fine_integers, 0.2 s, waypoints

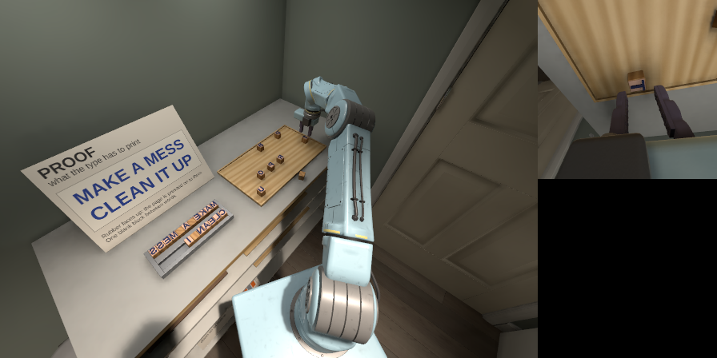R 698 -253 68, -1 0 -100, 87 50 0, 34. Head -18 49. Camera 14 160 646, 63 -21 -75, -31 -95 0
69835,-25322,6821,-15726,-27094,5,3392,-3195,8511

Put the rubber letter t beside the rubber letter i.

69915,-25540,6842,-15623,-27204,100,3392,-3155,8513
